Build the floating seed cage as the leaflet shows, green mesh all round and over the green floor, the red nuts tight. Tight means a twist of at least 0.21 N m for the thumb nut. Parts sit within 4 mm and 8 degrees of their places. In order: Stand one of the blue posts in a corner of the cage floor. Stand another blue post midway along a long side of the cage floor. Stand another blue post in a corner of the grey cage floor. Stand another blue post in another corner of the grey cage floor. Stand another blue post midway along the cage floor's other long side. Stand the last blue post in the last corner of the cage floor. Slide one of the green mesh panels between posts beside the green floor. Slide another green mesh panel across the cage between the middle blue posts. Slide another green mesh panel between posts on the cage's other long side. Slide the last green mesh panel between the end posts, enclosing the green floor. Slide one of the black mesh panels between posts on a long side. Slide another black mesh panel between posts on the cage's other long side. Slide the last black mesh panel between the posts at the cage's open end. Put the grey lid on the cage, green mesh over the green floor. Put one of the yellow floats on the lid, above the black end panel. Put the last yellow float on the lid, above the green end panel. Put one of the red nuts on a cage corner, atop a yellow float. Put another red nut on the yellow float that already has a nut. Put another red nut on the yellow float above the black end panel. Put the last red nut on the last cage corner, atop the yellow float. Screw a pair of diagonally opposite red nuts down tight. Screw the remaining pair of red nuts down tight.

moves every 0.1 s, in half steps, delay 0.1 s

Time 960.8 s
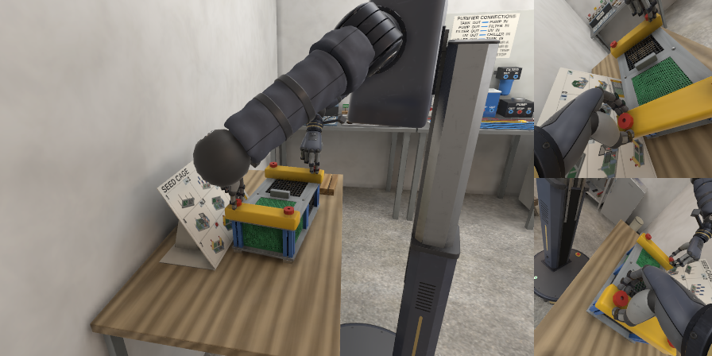C524 R541619540500600499474500404035t515522625i524571625m506573625r490541566l479539559e603526589 L471619475500600500483500402035t515479625i523429626m506428626r490459566l479460559e478548377

Rt500506500i500495500 Lt500499500i500506500m500505500
Rt500506500i500499500 Li500506500m500505500
Rt500506500 Li500502500m500506500
Rt501512496i499493498m500494498 Lt501493499i500504499m500502499
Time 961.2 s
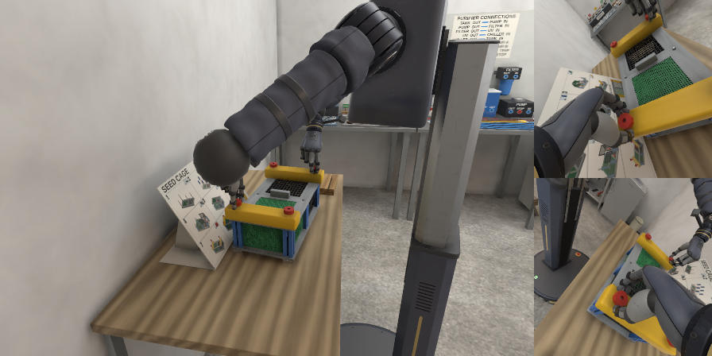C524 R541619540500600500474500404029t515527625i524568626m506574626r490541566l479539559e603526589 L471619475500600501483501402030t515479625i524434626m506434626r490459566l479460559e478548377

Rt503526491i498485496m500487496r500500497l500500498 Lt502477494i499511496m500508496r500500498l500500499
R499502498500500500500t505537482i497478492m499482493 Lt502475493i499512496m500509495r500500497l500500497
Rt505537482i497477492l501500497 Lt502482496m500509497
Rt505537482i496476491m500486494r500500497 Lt501482495r500500497l500500498
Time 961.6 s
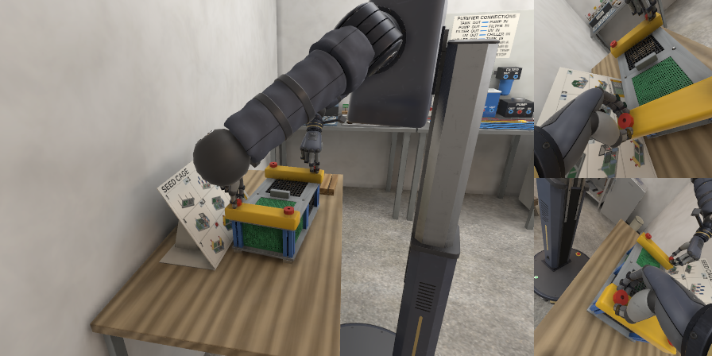C524 R541619540501600500474500404022t515530624i524567625m506567624r491541563l479539557e603526589 L471619475500600500483500402023t515474624i524435625m506436625r490459564l479460557e478548377

Rm500487495l501501498 Lt502481495i498512497m499509497r500500497l500499498
Rr499500497l500500498 Lt502480494m499510496
Rr499500497l500500498 Lt502479494i497513496r500499498l500500498
L499502498500502500500t502478493
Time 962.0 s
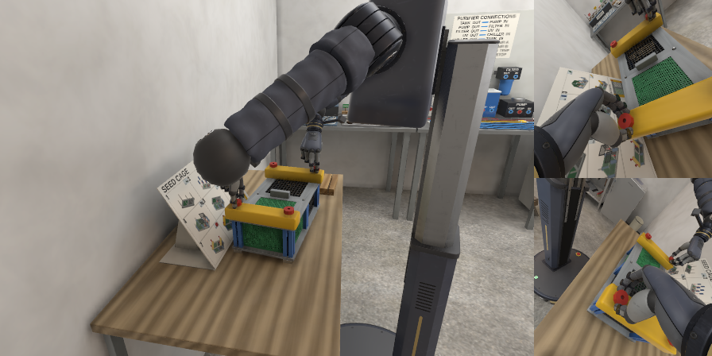C524 R541619540501600500474500404022t514530624i523567625m506567624r490540560l479540554e603526589 L471619475500600500483500402023t515474624i524436626m506436625r490459561l478459555e478548377

R498502496501516502500r500501497l500501498 L499504498498518501500t503476492i498514495m500511495r500499498l500500499
R498502496501538502500 L499504498498538501500
R499502498500550500500 L501502497500548500500t502475492i498516495m500511495
R497502499500552500500t509538482i497478492r500501499l500501499 L501502497500552500500t499474491m500511495
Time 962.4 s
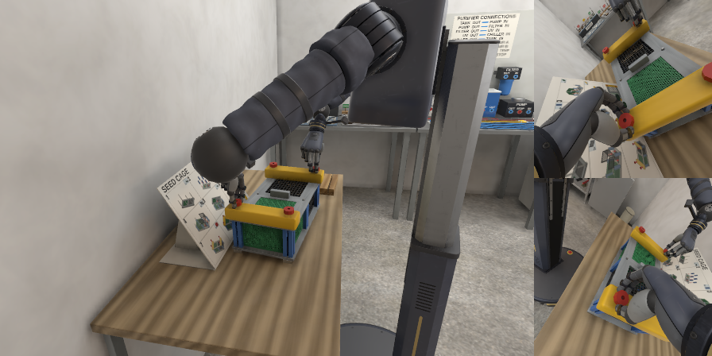C524 R541619540500600500457500410021t510530624i523566625m506567624r490541557l478541552e606525589 L470619475500600500465500406022t518473624i524435625m506437625r490458559l478460554e477547379

R496502500503552501500 L503504496500552500500t497473490i497517494m500511495l501499499
R495502503503552501500t516537483i497480493m499485494r500501499l500501499 L503504496499552498500
R493502504501552502500 L503504496497554499500t492472489i498519493m500512494r499500499
R493502504501552502500t521537483m499484494r500501499e535514489 L501504497498552501500
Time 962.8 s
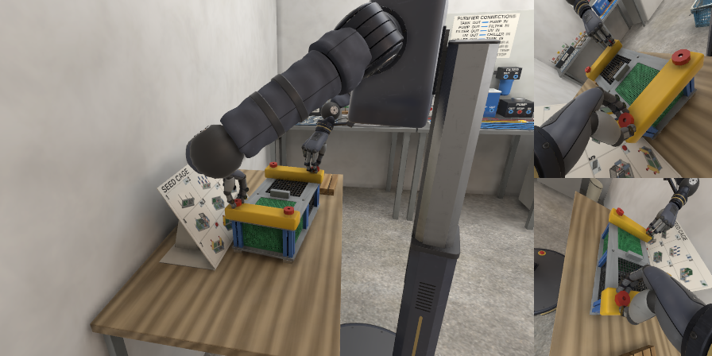C524 R542619539501600500427501432019t502531622i525562624m506568624r490542556l478542551e612523588 L470619475500600501433500425020t523472624i523435625m505438625r490458559l479459553e474548386

R492500506501538502500t524538482i496484494e532516488 L501502497498536501500t490471488i498519493m500513494r500499499
Rt527538482m499483493e513506495 L501502497498518501500t488470488l500500499
Rt529538482 Lt486469487i498520493r500499499
hold
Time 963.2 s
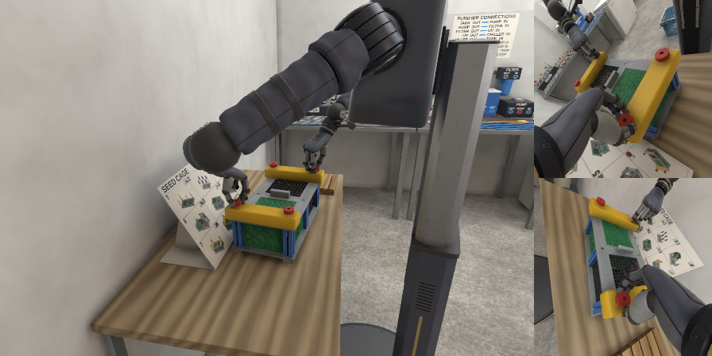C524 R542619538500600499415500447017t500532622i525560624m507568624r490543556l478542551e616525586 L471619475499600500420500440019t525471623i523436625m504439624r490457558l479459552e473548392

Rt526539480 Lt485468486m501513494
L499502498499504498500t484466484i497521492m501514493r500500499
hold
Lt484465483l500500499
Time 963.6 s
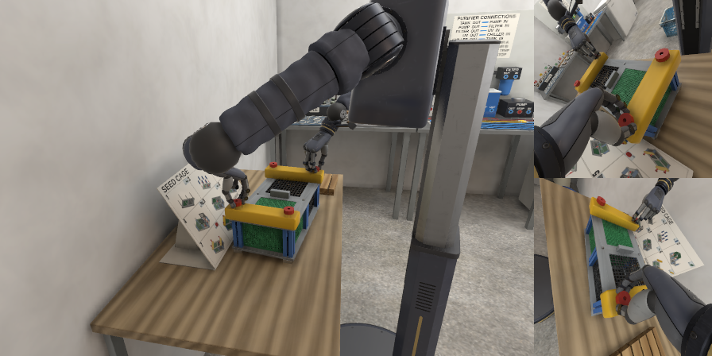C524 R542619538501600500415500447019t511531623i524561624m507569624r490543556l478542551e617525586 L471619475500600500420500440018t525471624i524436625m504439624r490457557l478459552e473548392

Rt519539480m498481492
hold
Re512512494
Re519520488 L499502498
Re517518489
Re515516490
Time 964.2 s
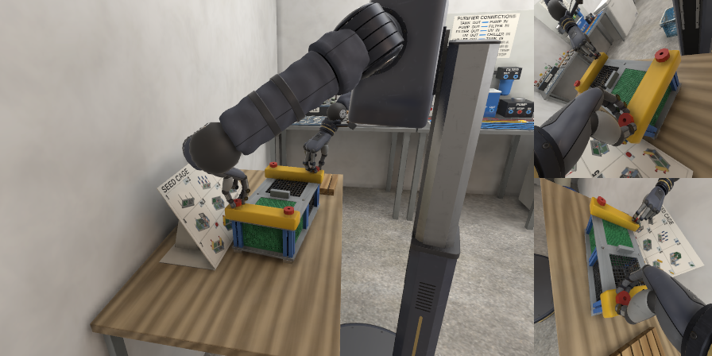C524 R542619538501600500415501447019t512531624i524561624m507569624r490543556l478542551e619527585 L471619475500600500420500440018t525471623i524436625m504439624r490457557l478459551e473548392

R488500508501506502500e517518489
Re519518488
Re518520486
Re518520486
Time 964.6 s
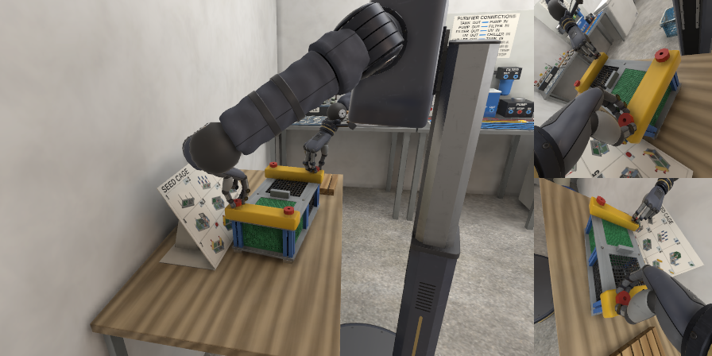C524 R542619538501600500415501447019t512530624i524561624m507569624r490543556l478542551e622530583 L471619475500600500420500440018t525471623i524436625m504439624r490457557l478459551e473548392

Re519524484
Re521526480
Re522528477
Re521532476
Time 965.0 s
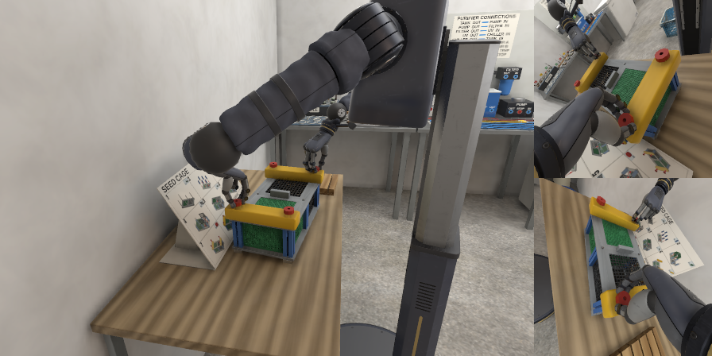C524 R542619538501600500415501447019t512530624i524561624m507569624r490543556l478542551e626535580 L471619475500600500420500440018t525471623i524436625m504439624r490457557l478459551e473548392

Re524536472
Re522532473
hold
hold
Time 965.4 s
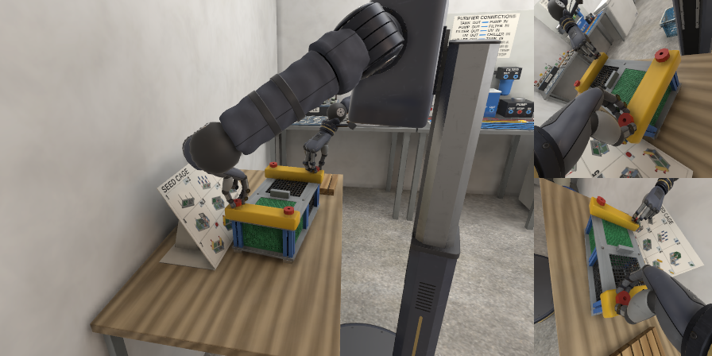C524 R542619538501600500415501447019t512530624i524561624m507569624r490543556l478542551e631541574 L471619475500600500420500440018t525471623i524436625m504439624r490457557l478459551e473548392

Ri496484493m498480491
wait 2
R489500510t511523492i498491497m499489496 Lt494479493i498511497m501509496
R489498510t501502500i500499500m500499500 L499500498t499498500i500501500m500501500
Rt500499500i500501500m500501500 Lt500501500i500499500m500499500
R491494509t500498500i500503500m500502500 L501496497t499503500i500498500m500498500
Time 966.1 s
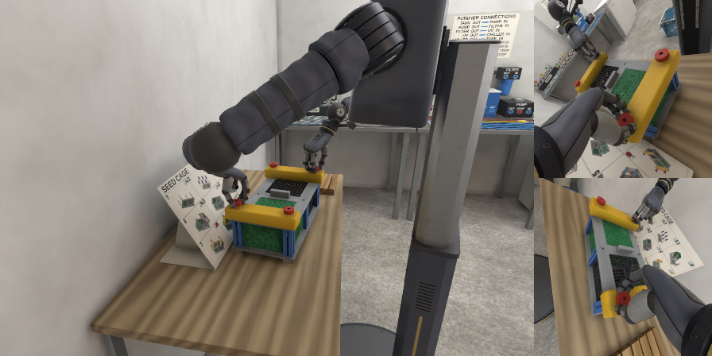C524 R542619538501600500415501447021t512529624i524561625m506570624r490543556l478542551e631541574 L471619475500600500420500440020t526471624i524435626m504438624r490457557l478459551e473548393

R493476508501508502500t500498500i499503500m500503500 L500482496498498501500t498504500i500497500m500497500
R496454505501514502500t501492499i499507499m500507500r500499502l500499501 L500466491498492501500t497507500i500494500m500493500r500501502l500501501
R499430503500522500500t502484499i500514499m500513500r500499504l501498503e518462509 L500452478501482502500t494512501i500488500m501485500l500501503
R502416499500528500500t502488500i500513500m500509501r500498507l501498506 L499446464501472502500t493510501m502486500r500502506e502464434
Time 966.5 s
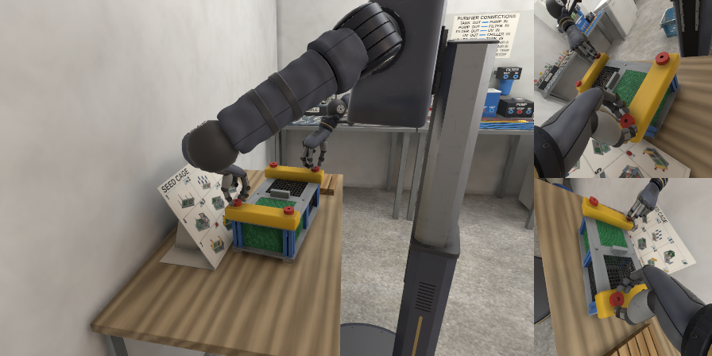C524 R540614540500600500412500452031t512525624i524567625m506574624r490542556l478542551e632538575 L470615474500600499421499438029t524476624i524430626m504433625r490458557l478459551e472547390

R502422499500524500500t501494501i499507501m500503501l500499503 L500448453500466500500t494506500m502492500r500500504l501501505
R501440497500516500500t501500501m500497501r500500502l500500502 L499454446501464497500t496502500i499499500r500501503
R500468500500508500500r500500502l500500502 L497458443502464499500r500500502l500500503
Rm500498500 L497460443500464500500t498501500r500500502l500500502
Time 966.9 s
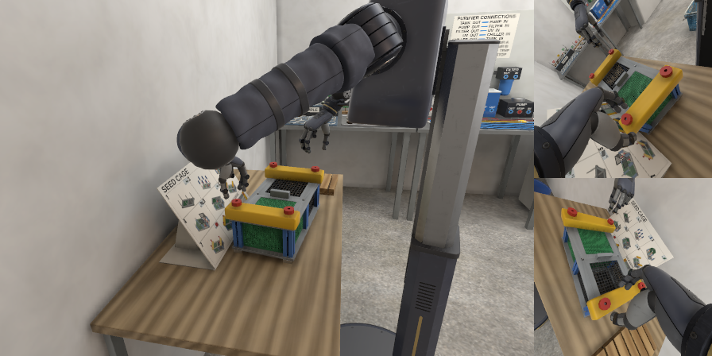C524 R541598540500600500405500468052t514513625i524579625m506582625r490541562l478540556e634528578 L470604464499600500438499421050t517485624i524421626m506420625r490459562l479461556e474539374

Rr500500502 L499462442500464500500r500500502
R500500500r500500502l500500502 L498464440500464500500r500500502l501500501
L499464442500468500500l501500501
L499466446500472500500r500500501
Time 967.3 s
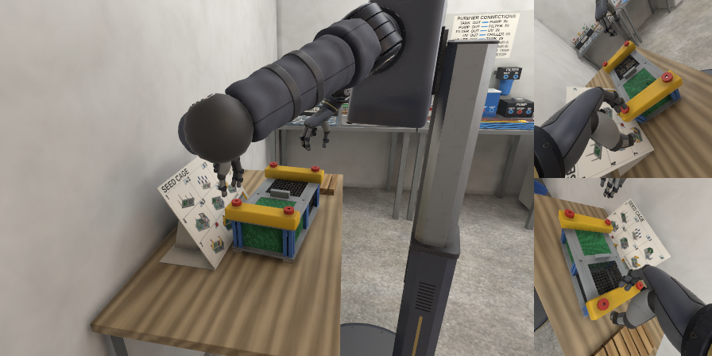C524 R541597540500600500405500469050t515514625i523579626m506580626r490541565l478540558e634527578 L470595452499600500462499407050t515486624i524421626m506420625r490459565l478461558e482529357

Rl501499501 L498474458500482500500
L499482471
L500490487499498498500
hold
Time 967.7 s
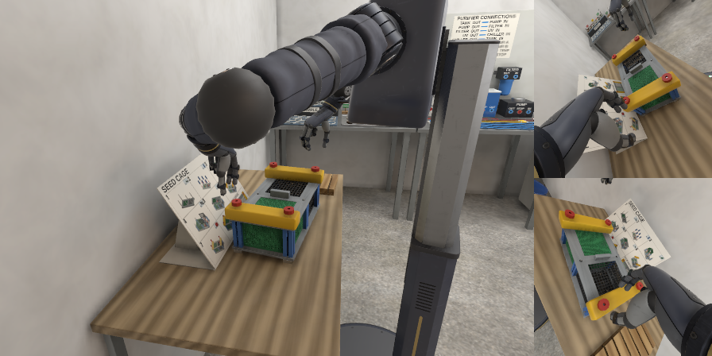C524 R541596540500600500405500469050t515514625i523579626m506580626r490541566l479539560e634527578 L470589442499600500476500403051t515486624i524421626m506420625r490459566l479461559e488521348

hold
hold
hold
hold
hold
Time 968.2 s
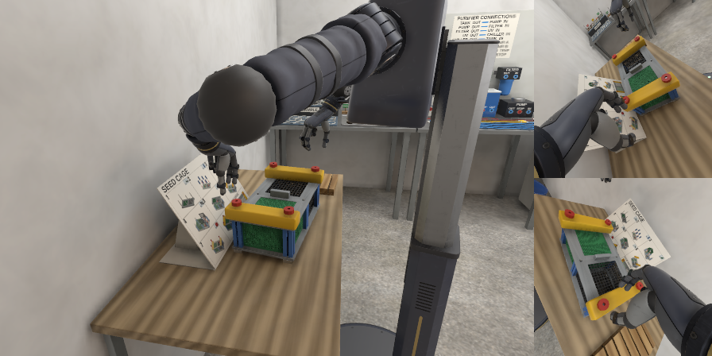C524 R541597540500600500405500469050t515514625i523579626m506580626r490541566l479539560e634527578 L470589442500600500476499403051t515486624i524421626m506420625r490459566l479461559e489521348

hold
R501500497 L501500502
hold
hold
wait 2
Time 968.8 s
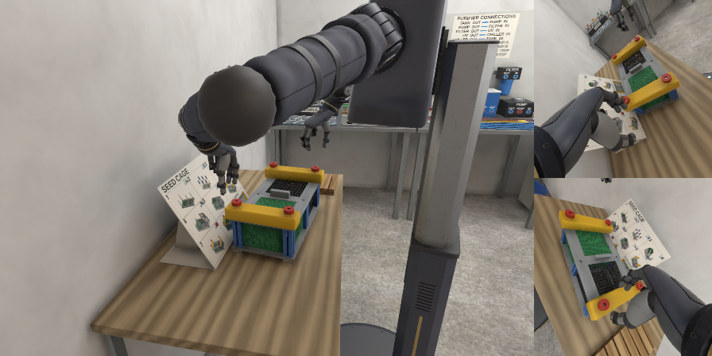C524 R541597539500600500405500469050t515514625i523579626m506580626r490541566l479539560e634527578 L470589442500600500476499403051t515486624i524421626m506420625r490459566l479461559e488521348

hold
hold
hold
hold
